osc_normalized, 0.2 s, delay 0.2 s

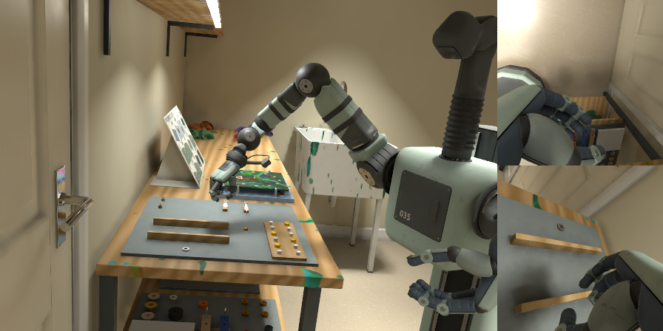R 440 -429 93, 0 1 -100, 94 35 0, 17, tips 14 19 91, 14 60 92, 5 37 62, -8 34 55. L 473 335 268, 56 -79 -24, 14 -19 97, 25, tips 12 -21 105, 18 -58 106, 4 -58 106, -10 -58 102. Base. Camera 858 670 500, -40 -89 -24, -92 38 9

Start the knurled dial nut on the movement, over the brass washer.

[0.221, 0.189, -0.005, 0.000, 0.000, 0.000, 0.57, 0.000, 0.000, 0.000, 0.000, 0.000, 0.000, 0.000, 0.000, 0.000, 0.000, 0.000, 0.000, 0.000, 0.000, 0.000, 0.000, 0.000, 0.000, 0.38, 0.000, 0.000, 0.000, 0.000, 0.000, 0.000, 0.000, 0.000, 0.000, 0.000, 0.000, 0.000, 0.000, 0.000, 0.000]
